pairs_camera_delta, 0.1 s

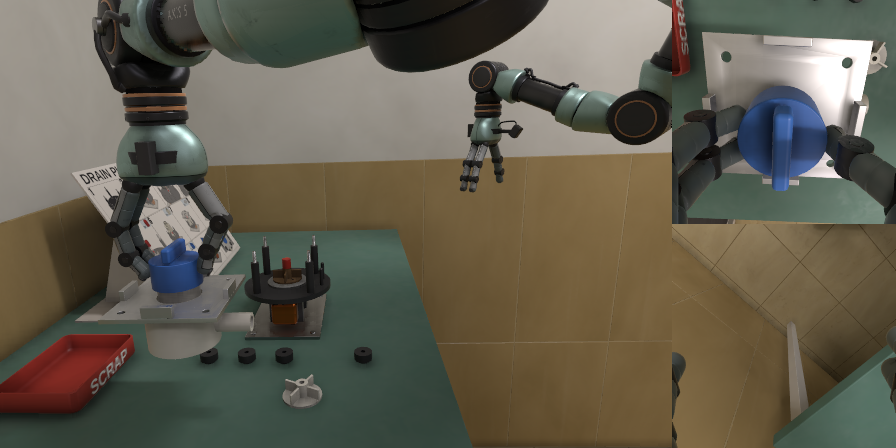R 352 -102 1066, 4 97 24, -72 19 -66, 126, tips 0 -75 146, 12 74 147, -12 74 147. L -175 41 491, 2 97 26, 100 -1 -5, 45, tips 0 31 145, 12 -31 146, -12 -30 146. Base. Camera 349, -3 -97 -24

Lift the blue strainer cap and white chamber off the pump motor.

R: position x=+0 y=+0 z=+1 rotation rx=-0.1 ry=+0.0 rz=+0.0 | L: position x=-3 y=+44 z=+2 rotation rx=-0.4 ry=+0.0 rz=+0.1 grip=-15 thumb thumb_x=+0 thumb_y=-32 thumb_z=-13 index index_x=+0 index_y=+26 index_z=-8 middle middle_x=+0 middle_y=+26 middle_z=-8 | base forward=+0 left=+0 turn_left=+0.0
